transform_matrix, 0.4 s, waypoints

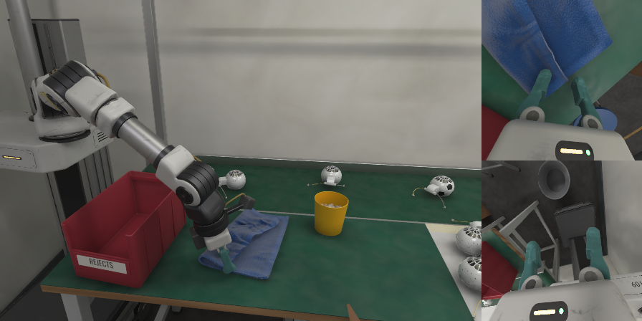R 397 67 181, 0 0 -100, 0 -100 0, 72. L 262 699 31, -17 21 -96, 86 51 -4, 33. Camera 784 863 490, -89 -22 -40, -24 97 0
right matrix: 1.000 0.001 -0.002 0.397 0.001 -1.000 -0.003 0.067 -0.002 0.003 -1.000 0.181; gripper: 0.072
left matrix: -0.487 0.856 -0.174 0.262 0.832 0.515 0.208 0.699 0.268 -0.043 -0.963 0.031; gripper: 0.033

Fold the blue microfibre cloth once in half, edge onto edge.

right matrix: 1.000 0.001 -0.001 0.397 0.001 -1.000 -0.002 0.067 -0.001 0.002 -1.000 0.181
left matrix: -0.486 0.857 -0.172 0.262 0.832 0.514 0.207 0.700 0.266 -0.042 -0.963 0.022
